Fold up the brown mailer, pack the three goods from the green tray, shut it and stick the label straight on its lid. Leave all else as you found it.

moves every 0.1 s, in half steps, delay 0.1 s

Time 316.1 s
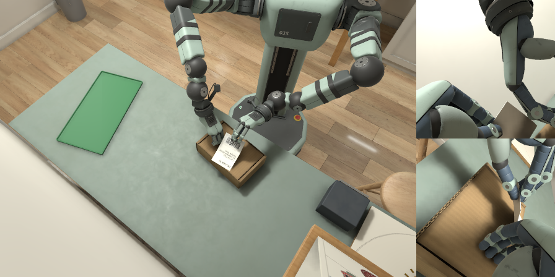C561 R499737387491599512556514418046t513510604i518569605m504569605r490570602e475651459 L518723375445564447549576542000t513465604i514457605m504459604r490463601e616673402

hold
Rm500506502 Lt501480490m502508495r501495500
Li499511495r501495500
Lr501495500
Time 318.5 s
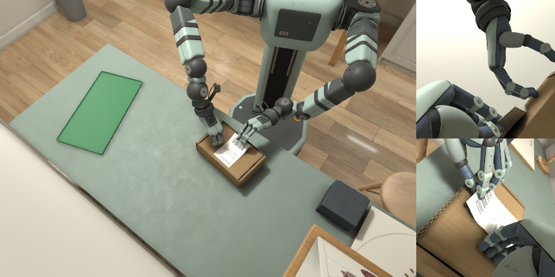C561 R500737386492599511556514418047t513510604i518569606m503570605r490570602e475651459 L525734379440561448549579537000t515466604i521458605m502459605r490451601e613679402

hold
Ri500501499
Rm500505501
R500508504
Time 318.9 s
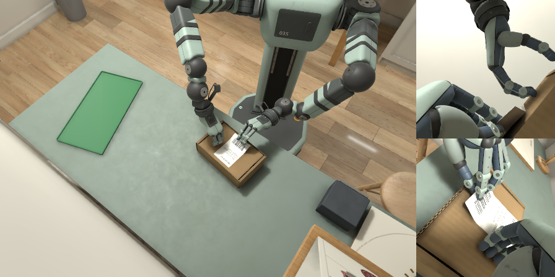C561 R500737386492599511556514418047t513510604i518569605m503570605r490570602e475651459 L526735379440561448549579537000t515466604i521458605m502459605r490451601e613679402

R500492504 L502500501
R502478501i500499500
R514472480497502496500m500501500
R527476460494502495500m500496499
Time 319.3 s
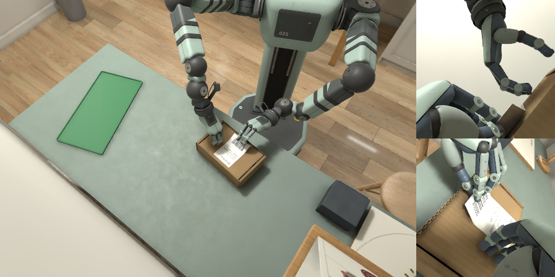C561 R500734386491599512556515418049t513510604i518569605m503574606r490570602e475649460 L525735379441562448550579537000t515466604i521458605m502459604r490451601e613680402

R534488445490502493500m500495499
R536496435488504492500m500496499 L502498501
R536502435488504492500
R534506441488504492500m500499500
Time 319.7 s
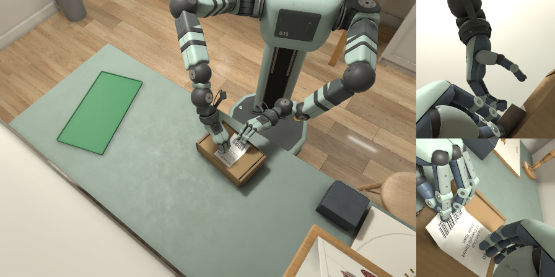C561 R506732373497600505554506416047t513510604i518568605m503570605r490570602e479651453 L525735379440562448549579537000t515466604i521458605m502459604r490451601e613679402

R527514460
R517522479496500498500
R510520494
R504516500
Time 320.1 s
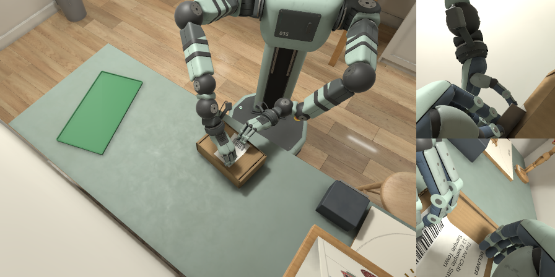C561 R510736365500600501554501416046t513510604i518568605m503569605r490570602e483656447 L525735379441562448550579537000t515466604i521458605m502459604r490451601e613679402

R501512503
R501510503
R500510504
hold
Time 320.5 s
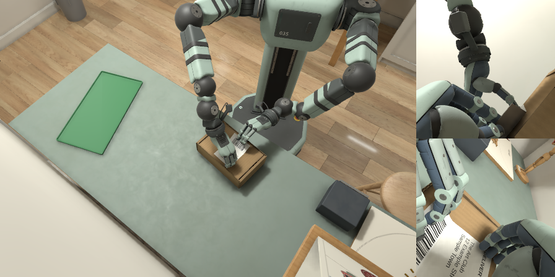C561 R511738364500600500554500416046t513510604i518568605m504568604r490570602e483657446 L525735379441562448550579537000t515466604i521458605m502459604r490451601e613679402

hold
R500512504m500501501 Lt500489496i498505498m501504498r500497501
L502496501t500501500i500501500m500501500r500499500
R500514504t499501500 Li500499500m500499500
Rm500502502 L502494501
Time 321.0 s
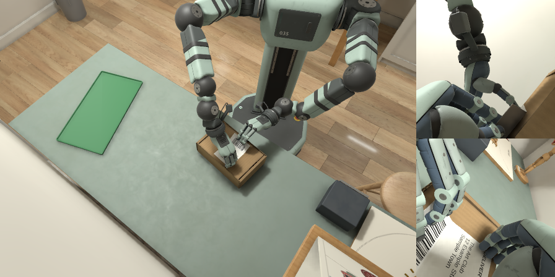C561 R511738364500600499554499416046t513509604i518568605m504567604r490570602e483658446 L525735379441562448550579537000t515468604i522458606m502459605r490449601e613679402

Rm500503502 Lt500500499i500498500m500498500r500499500
Ri500501501 L504496502t500500499i502495501m500497500r500498500
Rt499502501 L504496502t500503499i500495498m499493500r500495500
Rm499504502 L504494502t499507499i500487499m500491500r500494501
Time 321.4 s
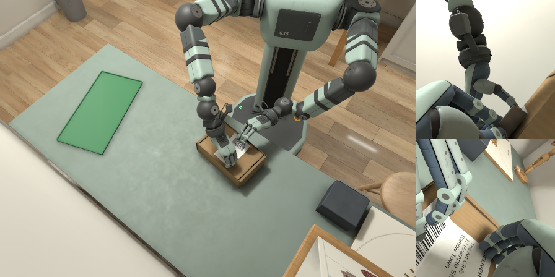C561 R511738364500600499554499416046t513509604i518568605m504567605r490570602e483658446 L525734379441562448550579537001t515470604i521458606m503457604r490448601e613679402

Rm499505502 Lt498508500i499489500m500491501r500493501
Rt499502500 Lt497506500i498492501r500496501
Ri500500499 Lr500499500
Rm500503501 Lt497502500i498500500m501499500r500501500
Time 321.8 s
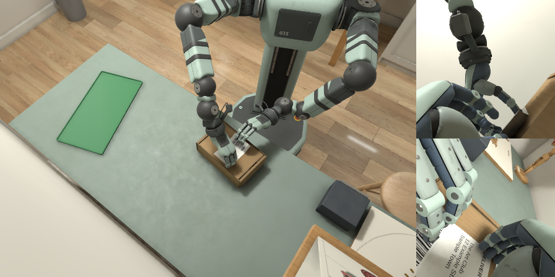C561 R511738364500600499554499416046t513510605i518569606m503567605r490570602e483658446 L525734379440562448550579537019t514478604i520446605m502448605r490441602e613679402

Rt500507499i500497499m501500500 Lt497501500r500502500
Rt501512499i500494500m500498500 L509498504t497500500r500503500
Rt500510499i500495500 L512500508
Rt500507499i500498500m500499500 L516500512t497499500r500503500
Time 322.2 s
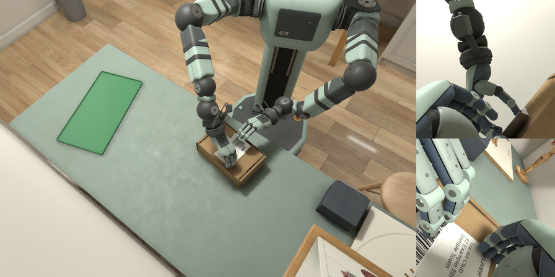C561 R511738364500600500554500416041t513512605i518565605m504567605r490570602e483658446 L526734380440562448550579537019t513479605i518447605m503447605r490443602e613678402

Rt500503499i500502500 L519498516r500503500
Rt499500500m500501501 L520496519t500498500
Rt499499501i500503501m500502501 L518498518t502497500
Rt499498501i500504501 L519500520t502497500
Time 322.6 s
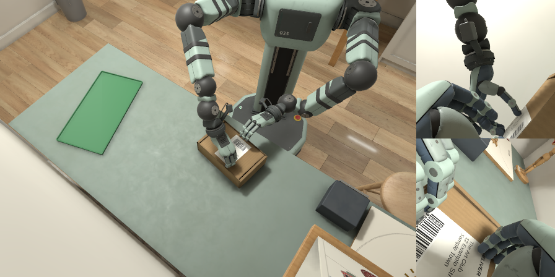C561 R511738364500600499554500416038t513515604i517564605m504566604r490570602e483658446 L529733383441562448550579537018t511477605i518447605m503447605r490446602e613678402

L522502520
Rt499497500i500503500 L514502512
hold
hold
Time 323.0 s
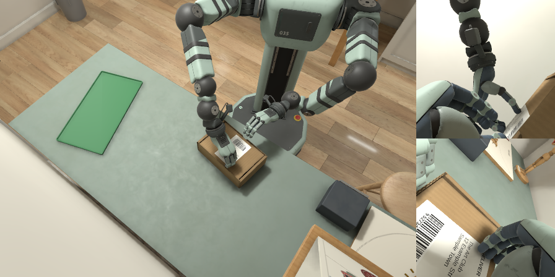C561 R511738364500600500554500416038t513515604i517565605m504566605r490570602e483658446 L532734386441562448550579537016t512475605i518447605m503447605r490447602e613679402

Rt499497500i500503500
hold
Rt499497500
L501498503
hold
L499500502
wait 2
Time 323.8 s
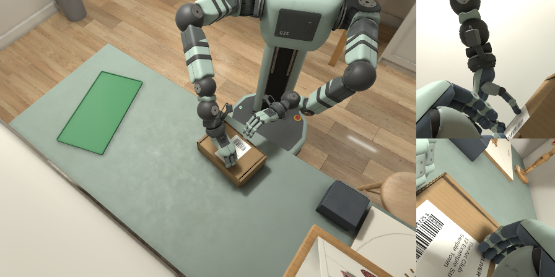C561 R511738364500600499554499416039t513514604i517566605m504566604r490570602e483658446 L532734386441562448550579537016t512475605i518447605m503447605r490447602e613679402

hold
R502498510 L524484483
R507488517 L545470462
R524488528t500498500r500499500 L555468447
R539494539t500498500i500501500m500501500e489492513 L553472443
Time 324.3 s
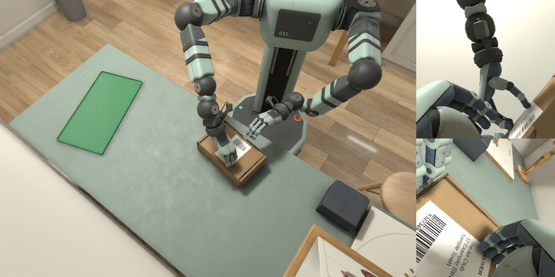C561 R511737365500600501554500416043t513512604i517567605m504568605r490570602e483657447 L536731381441562448550579537016t512475605i518447605m503447605r490447602e617674401

R531504533 L542478452
L520490477
R501504503 L504498496
hold
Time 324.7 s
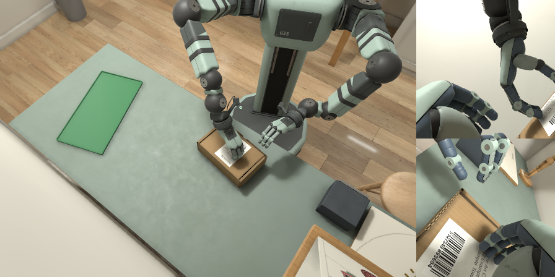C561 R517737371500600500554500416045t513510604i518568605m504569605r490569602e481655449 L544726372440562448549579537016t512475605i518447605m503447605r490447602e625667401

hold
hold
R504506506 L517490484
R505514507 L531482464
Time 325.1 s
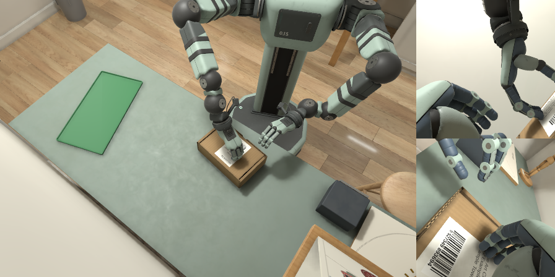C561 R517737371500600501554501416045t513510604i518568605m504569605r490569602e481655449 L544726372441562448550579537016t512475605i518447605m503447605r490447602e625667401

R505514507499502502500 L543478450
L544478446
R506500510 L529486463
R512486517
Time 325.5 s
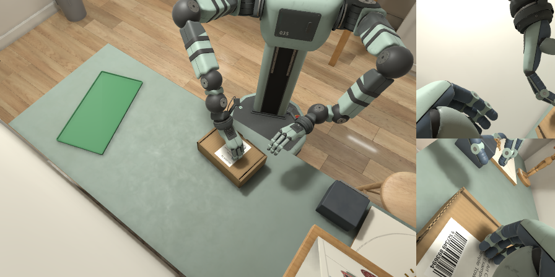C561 R517738371499600499553499415045t512510604i517568605m503568605r490569602e481656449 L551722362440561448549579537016t512475605i518447605m503447605r490447602e632662402

R525486530m500500501
R536496540
R529512532
R517522515
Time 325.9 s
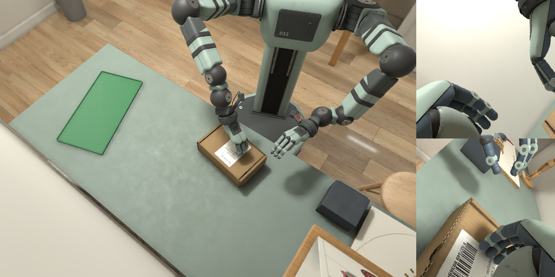C561 R522737376499600500553500415046t512510604i517568605m503569606r490569602e481653451 L552722360440562448549579537016t512475605i518447605m503447605r490447602e633662402

R506520505
R502516505
hold
Rm501503501
Rt501501501
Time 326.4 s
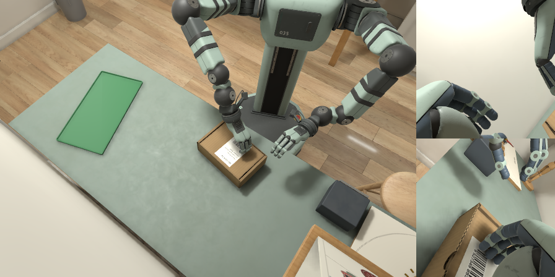C561 R524738377499600499553499415045t512509604i517568605m503567605r490569602e481654450 L552722360440561448549579537016t512475605i518447605m503447605r490447602e633662402

hold
R499512506m500503501
R499498506m500503501
R496476509m500503501
R483436521501502498500t501500500
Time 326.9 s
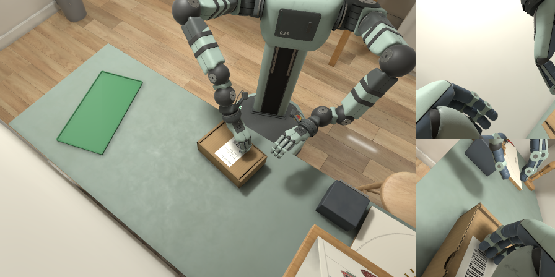C561 R524738378499600500553500415046t512510605i517568605m503569605r490569602e481653450 L552722360440562448549579537016t512475605i518447605m503447605r490447602e633662402

R464406540500508500500m500499500e469458563
R445416566496526500500t500500499
R428440583494544499500
R420458590492556498500
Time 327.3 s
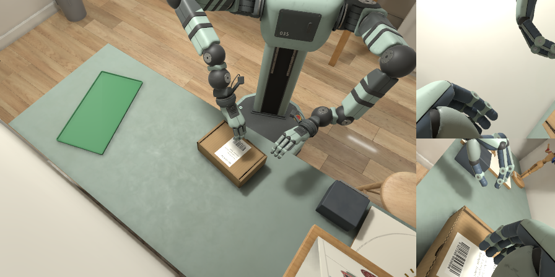C561 R517723386500600499545499411046t513511605i517568605m503570606r490569602e474646464 L552722360440561448549579537016t512475605i518447605m503447605r490447602e633662402

R422466591492560498500
R422468591492560498500
R430472583494556499500e468528587
R456482552496536498500e481526547
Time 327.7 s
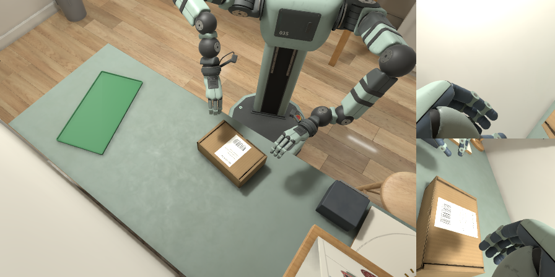C561 R501715405500600492504492400046t513511604i517568605m503569606r490569602e465646488 L552722360440562448549579537016t512475605i518447605m503447605r490447602e633662402

R484494519500514500500
hold
hold
hold
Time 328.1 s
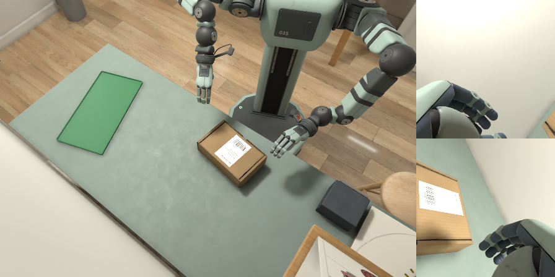C561 R495713412499600491489491401046t513510604i517568605m503569606r490569602e462650495 L552722360440562448549579537016t512475605i518447605m503447605r490447602e633662402

hold
R502496505
hold
hold
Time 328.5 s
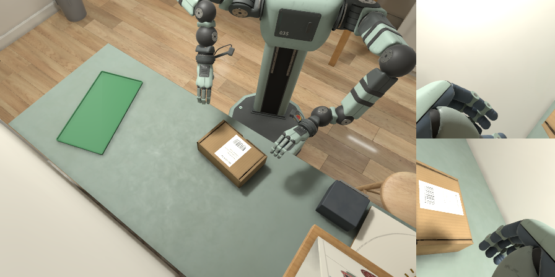C561 R496713412499600491489491401046t513510604i517568605m503569606r490569602e462650495 L552722360440562448549579537016t512475605i518447605m503447605r490447602e633662402

hold
hold
R501498503
hold
